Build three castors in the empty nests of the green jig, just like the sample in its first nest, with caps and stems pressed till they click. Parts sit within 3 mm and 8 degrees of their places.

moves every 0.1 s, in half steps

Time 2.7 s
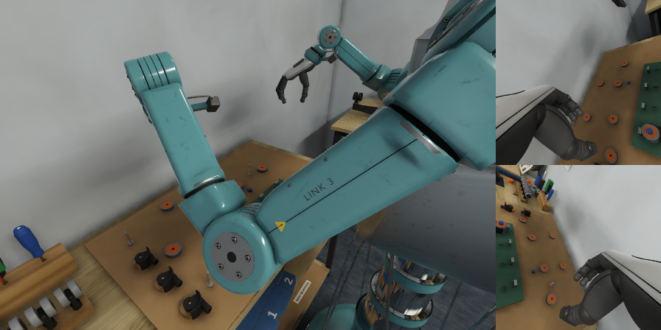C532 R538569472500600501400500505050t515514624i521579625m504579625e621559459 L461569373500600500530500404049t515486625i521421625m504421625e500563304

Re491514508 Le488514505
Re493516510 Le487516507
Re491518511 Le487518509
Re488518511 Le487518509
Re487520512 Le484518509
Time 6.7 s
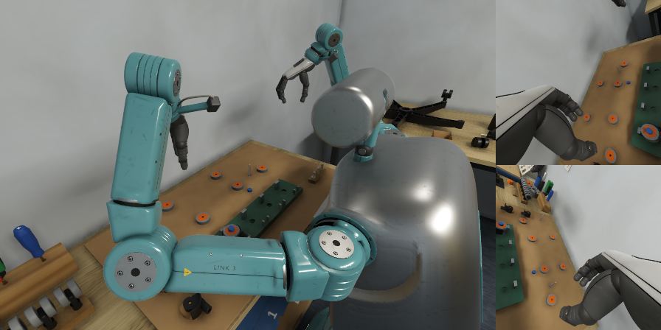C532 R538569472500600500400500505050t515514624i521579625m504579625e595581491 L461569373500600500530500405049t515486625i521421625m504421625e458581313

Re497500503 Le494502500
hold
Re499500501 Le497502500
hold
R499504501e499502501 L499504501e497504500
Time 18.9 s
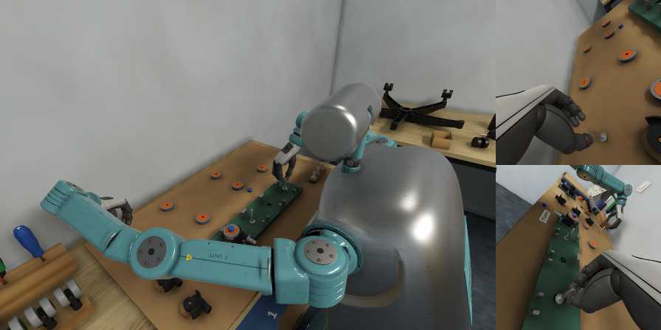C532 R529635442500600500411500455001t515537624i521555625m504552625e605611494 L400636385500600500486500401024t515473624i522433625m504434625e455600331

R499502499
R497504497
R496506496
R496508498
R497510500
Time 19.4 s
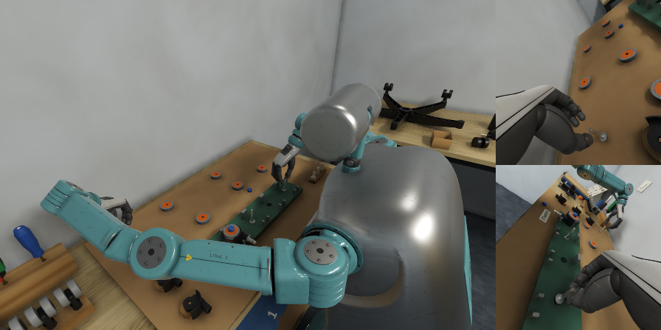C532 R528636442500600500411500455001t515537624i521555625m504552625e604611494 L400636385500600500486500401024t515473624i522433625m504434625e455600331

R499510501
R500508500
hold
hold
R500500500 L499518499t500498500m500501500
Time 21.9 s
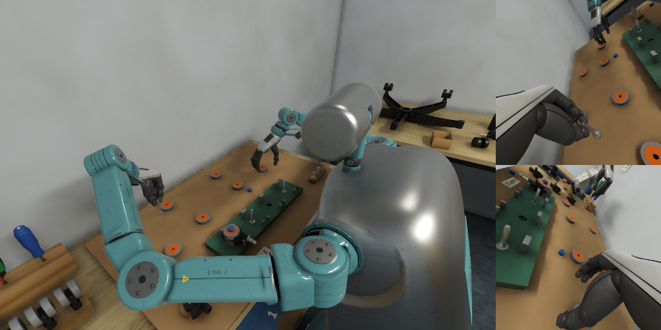C532 R513641477500600499408500461069t515505625i521588626m504589625e603614493 L430617395500600499484499401000t515460624i522442626m504448625e454602318

R473530571501504499500 L606478535501502499500
R478522556503504500500 L606484535
R484516539 L606488535500504500500e500496508
R491508519501502501500 L609492535e499492517
R497502508 L609496535500502497500t502496499e499494525
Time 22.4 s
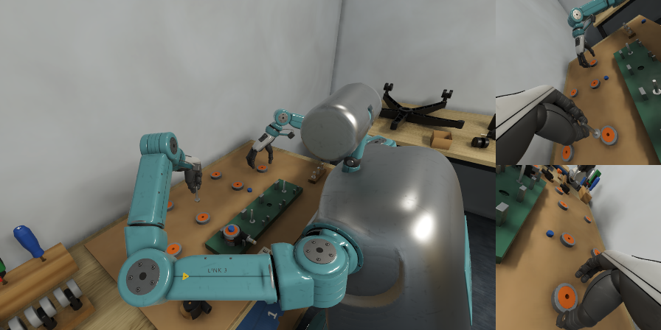C532 R509645488500600500407500463069t515505625i521588626m504589625e599616493 L458614404499600499482499402000t515460624i522442626m504448625e454602319

Re501492501 L609500535500502497500
L608504537
L609506535501502499500
L608512534501504499500
L605518534
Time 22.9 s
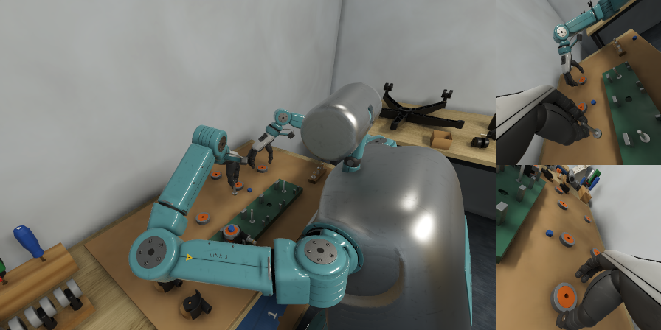C532 R509645488500600500407500463069t515505625i521588626m504589625e599615493 L487616413500600500480500402000t515460624i522443626m504448625e455601330

L605524534
L602534534500502500500
L596546531
L577562524
L554570518501502499500
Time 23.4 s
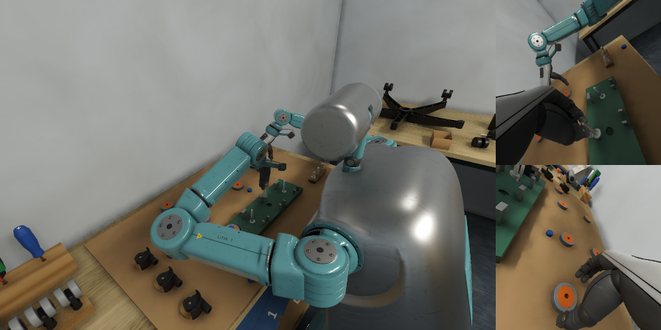C532 R509645488500600500407500463069t515505625i521588626m504589625e599615493 L511628421499600500479499402000t515460624i522443626m504448625e459603346

L528558510
L510536502
L500516500
hold
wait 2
L500500497
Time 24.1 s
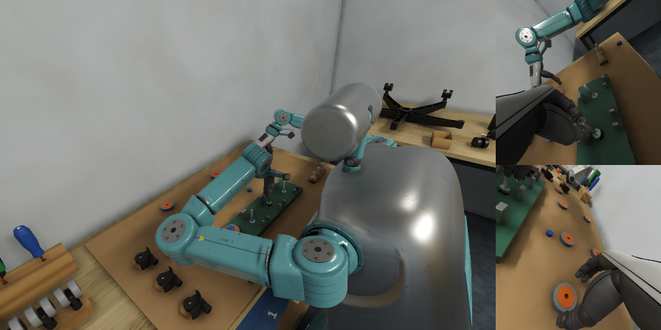C532 R509645488500600500407500463069t515505625i521588626m504589625e599615493 L513635422500600500478500402000t515460624i522443626m504448625e460609348

hold
L501504499e499494499
L501508501
L500510503
L500510500
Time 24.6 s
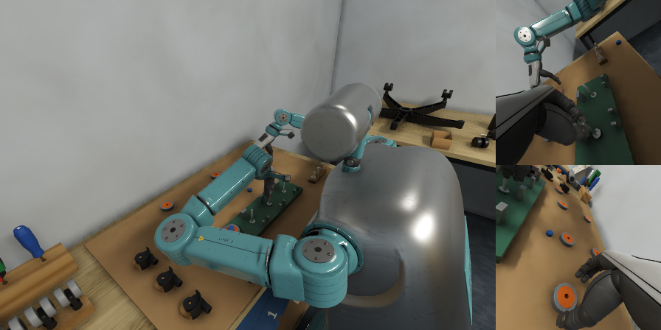C532 R509645488500600500407500463069t515505625i521588626m504589625e599615493 L513636422500600500478500402000t515460624i522443626m504448625e459609347

L500508500
hold
hold
hold
R500502497
R500506497
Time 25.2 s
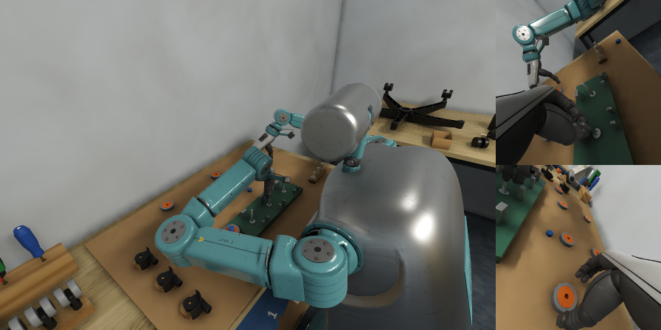C532 R509645488500600500407500463069t515505625i521588626m504589625e599615493 L513637422500600500478500402000t515460624i522443626m504448625e460609347

R500510497
R500512497499498499500
R501512499
R500512500500500500500
R500510500
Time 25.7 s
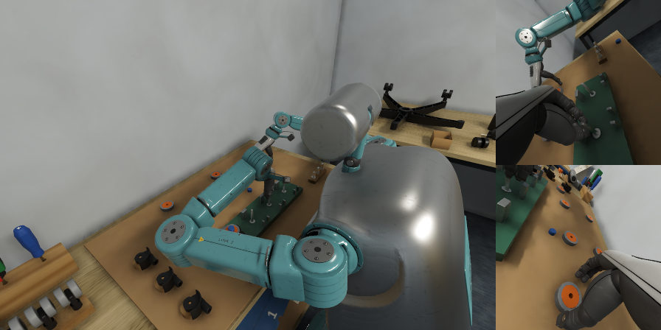C532 R509648487500600500407500462069t515505625i521588626m504589625e599616493 L513637422500600500478500402000t515460624i522443626m504448625e460609347

R500510500
R500512500
R500512500
R500512500
R500512500
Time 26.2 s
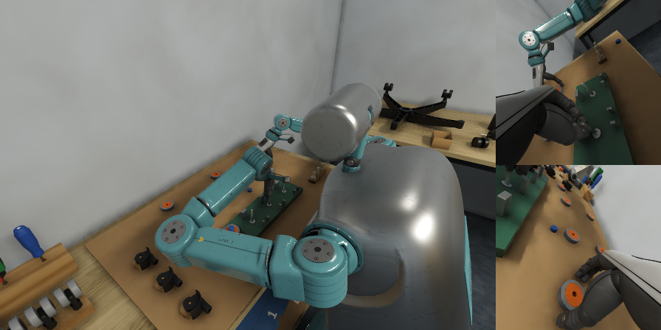C532 R509651487500600500407500462068t515505625i521588626m504588625e600617492 L513637422500600500478500402000t515460624i522443626m504448625e460609347

R500500500
hold
hold
Rm499500500
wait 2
R501498501t500502500i500498500m500497500 Lt501497499i499503499
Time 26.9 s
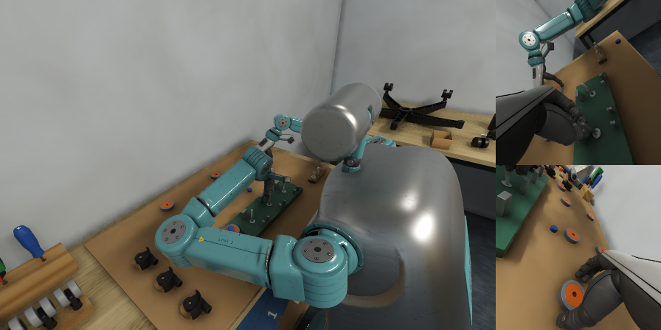C532 R509651487500600500407500462068t515505625i521588626m504588625e600617492 L513637422500600500478500402000t515460624i522443626m504448625e460609347

Rt500504500i500496500m500495500 L500502500t500499500i500501500
R500496500m500495500 Lt500501500i500499500m500499500
Rt500504500i500496500m500495500 Lt500501500i500499500m500498500
Rt500504500i500496500m500495500 Lt500502500i500498500m500497500
Rt500504500i500496500m500495500 Lt500503500i500497500m500497500
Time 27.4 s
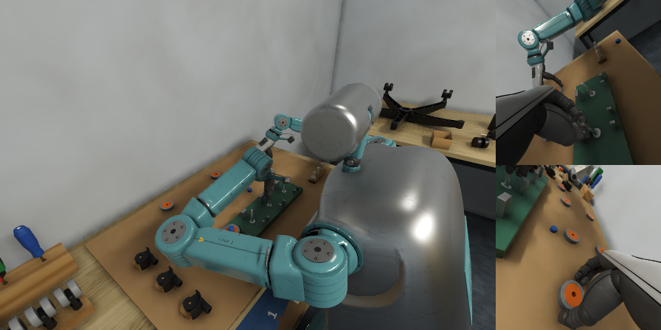C532 R509650487500600500407500462057t515510625i521583626m504581625e600617493 L513638422500600500478500402003t515462625i521441626m504446625e460610347

Rt500504500i500495500m500495500 Lt500506500i500495500m500493500
Rt500504500i500495500m500495500 Lt500511500i500490500m500488501
Rt500504500i500495500m500495500 Lt500514500i500486500m500484501
Rt500504500i500494500m500495500 L500496500t500517500i500484500m500482500
Rt500499500i500494500m500495500 L500476500t500518500i500483500m500482500
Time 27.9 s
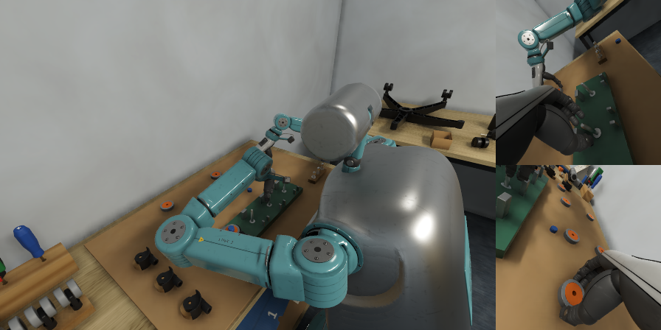C532 R509650487500600500407500462046t515514625i521576626m504574625e600617493 L513637422500600500478500402035t515477625i522425626m504429626e459609347

R500496500t500502500i500498500m500499500 L494456497t500517500i500484500m500483500
R502474496501496499500t501508499i500498499 L470454482i500491500m500489500
R506450486500492500500t501513498i500496499m500500499 L439466464500498500500i500497499
R517434460500486500500i500494499m500498499 L418480450
R529428435500482500500t500511499i500492499m500495499 L412490446500498500500
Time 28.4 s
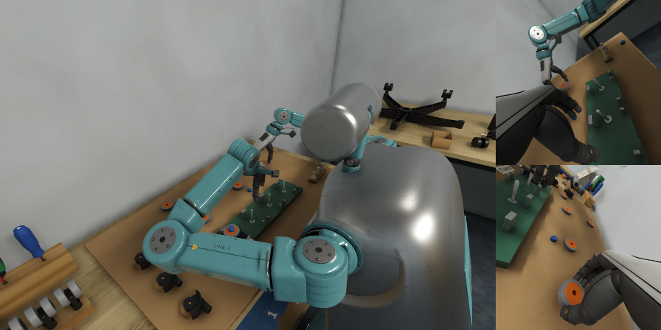C532 R511641483500600500410500457044t515516624i521576626m504574625e599614493 L502628415500600500479500402067t515494625i522412625m504412626e456606337

R536440415500480500500 L409496445500496500500
R539456404500480500500 L407500444
R542470398499480499500 L409504445
R547478397499480499500e510488502 L409506445497498500500
R545488398499482499500e507490502 L407508447499496501500
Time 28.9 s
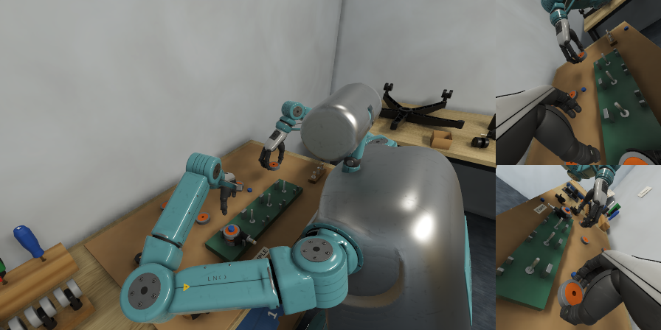C532 R521630459500600501419500442044t515515624i522575626m504573625e602611494 L478628401500600500481500402067t515494625i522412625m504412626e455609313

R542496404499482499500 L409510445
R531504422499486499500 L409514445500496500500
R521510446497490500500 L409518445e514498444
R512508472497494500500 L410524447
L414528448499498501500
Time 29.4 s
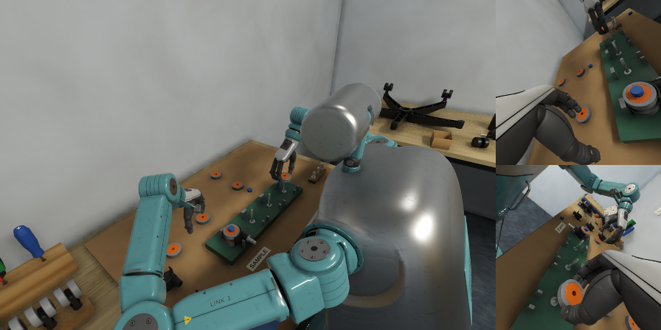C532 R529631441500600500426500433044t515515624i522575626m504573625e601611494 L454632386501600500484501401067t515494625i522412625m504412626e459609297

L421538453499496501500
L431548458
L452550471
L475544485499498501500
R500500500 L490526495
